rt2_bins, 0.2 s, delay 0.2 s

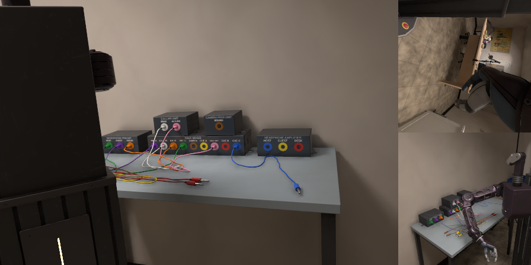R 272 262 73, 4 78 -63, -100 5 0, 12, tips 13 22 104, 13 57 105, 5 36 63, -8 34 56, -18 33 50. Base. Camera -862 0 363, 88 -43 -19, -45 -89 -8

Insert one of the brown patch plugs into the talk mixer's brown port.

0 128 128 128 128 128 128 216 128 128 128 128 128 128 128 128 128 128 128 128 128 128 128 152 120 104
